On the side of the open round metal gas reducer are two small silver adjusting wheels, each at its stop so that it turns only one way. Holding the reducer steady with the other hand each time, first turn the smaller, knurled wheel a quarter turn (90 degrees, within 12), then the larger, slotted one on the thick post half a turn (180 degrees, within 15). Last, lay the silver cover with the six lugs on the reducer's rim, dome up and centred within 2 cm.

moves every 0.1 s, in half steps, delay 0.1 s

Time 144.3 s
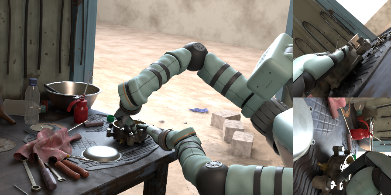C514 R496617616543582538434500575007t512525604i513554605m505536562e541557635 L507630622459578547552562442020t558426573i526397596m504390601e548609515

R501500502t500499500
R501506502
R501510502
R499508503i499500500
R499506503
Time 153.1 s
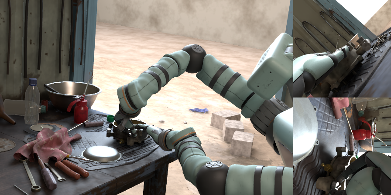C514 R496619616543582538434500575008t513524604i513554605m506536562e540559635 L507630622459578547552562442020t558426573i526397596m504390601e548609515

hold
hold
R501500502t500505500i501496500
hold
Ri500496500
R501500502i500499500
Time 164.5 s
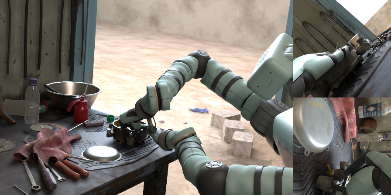C514 R497619616517582555404500530000t515531603i513550605m505538553e546566650 L507630622459578547552562442020t558426573i526397596m504390601e548609515

hold
R500500500500498500500 Li498533509
R500500500500488500500
R502500499500478500500t499522490i505473486
R502500499500472500500
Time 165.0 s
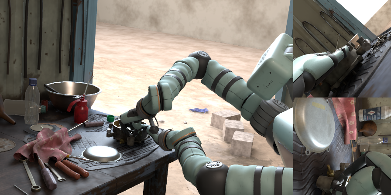C514 R497619616513582556403500523000t515531603i513550605m505538553e547566651 L507630622459578547552562442020t558426573i526397596m504390601e548609515

R502500499499474498500
R502500499499484498500
hold
hold
R502500499498486501500
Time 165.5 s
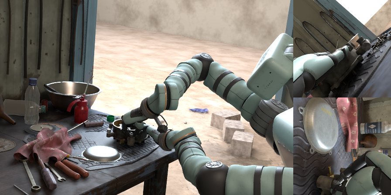C514 R497619616505582558400500509000t515531603i513550605m505538553e550569655 L507630622459578547552562442020t558426573i526397596m504390601e548609515

R502500499498474501500
R504500498500470500500
R504500498500472500500
R501500497500482500500
hold
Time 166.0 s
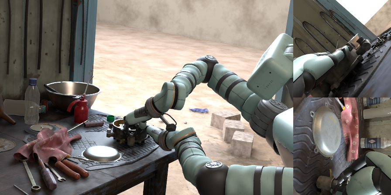C514 R497619616492582557401499487000t515531603i513550605m505538553e555571661 L507630622459578547552562442020t558426573i526397596m504390601e548609515

hold
Rt499517493i504479490
Rt499506498i501492497 Li498533509
Rt500499500i500501500
Rt500499500i500501500
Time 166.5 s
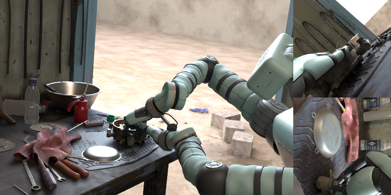C514 R497619616491582557401499486001t514530604i513551605m505538553e556571661 L507630622459578547552562442020t558426573i526397596m504390601e548609515

R500500500t500498500i500501500
Rt500498500i500502500
hold
Rt501499500
hold
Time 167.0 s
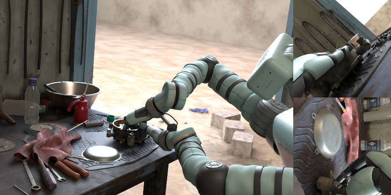C514 R497619615491582557401500486006t514527604i513554606m505538553e556571661 L507630622459578547552562442020t558426573i526397596m504390601e548609515

Rt500499500m500499502
Rt499498500m500499504
Ri500499500
R500498500499502498500
R499496498499514498500m500500505
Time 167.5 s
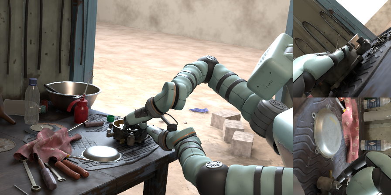C514 R497619616492582557401500486007t514526604i513554606m505537556e556571661 L507630622459578547552562442020t558426573i526397596m504390601e548609515

R497496499500526500500
R495498498500532500500m500500504
R495498498500532500500
R496498500500532500500m500500501
R496498502500532500500t499499501m500500501
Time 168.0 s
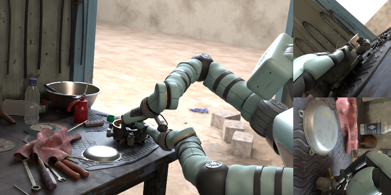C514 R497618615505582557400500508007t514525604i513554606m505536561e550569655 L507630622459578547552562442020t558426573i526397596m504390601e548609515

R496498502500532500500m500500501
R496498502500532500500
R496498502500532500500
R496500502500532500500 Li497533509
R497500503502532499500
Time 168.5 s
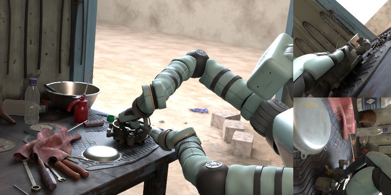C514 R497618615524582552409500541008t513524605i513554606m505536562e545565647 L507630622459578547552562442020t558426573i526397596m504390601e548609515

R495500504500532500500
R495500502500532500500
R497500503500532500500
R498500505500532500500m500500501
R498502505500530500500 Li498533509
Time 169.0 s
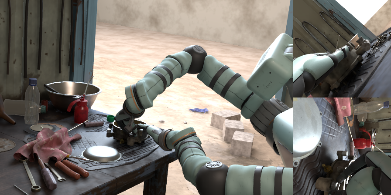C514 R496618616539582542426500567008t513524605i513554606m505536562e541560639 L507630622459578547552562442020t558426573i525397596m504390601e548609515

R502502504500518500500
R503504503500506500500
hold
Ri500501500 Li499534509
hold
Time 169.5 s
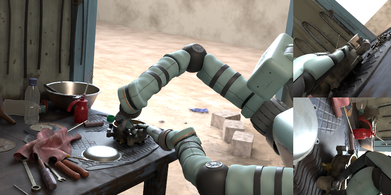C514 R497619616543582538434500575008t513524605i513553606m506536563e541558635 L507630622459578547552562442020t558426573i525397596m504390601e548609515

hold
Rt500506500i500495500
R501500502500498500500
Rt500506500i500496500
Rt500502499
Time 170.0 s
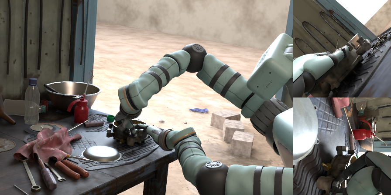C514 R497619616543582538434500575004t513527605i513552606m505536563e541558635 L507630622459578547552562442020t558426573i526397596m504390601e548609515

Rt501512496i502487496m500500498
Rt502522491i504477490m500500497
Rt504527487i506472485
Rt503524489i505475487m500500497
R498500501500498500500t504526487i505474486m500500497
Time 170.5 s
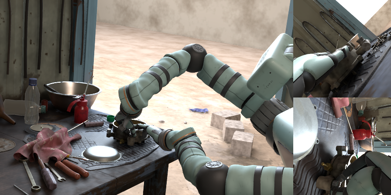C514 R497619616543582538433500575000t513530604i514549605m506536560e541558635 L507630622459578547552562442020t558426573i526397596m504390601e548609515

R500500500500488500500
R502500499500476500500t503524489i504477488m500500497
R502500499499472498500t503520492i504480491e503522527
R502500499499472498500t502522490i504477489m500500497
R500500500500482500500t502524489i505474487
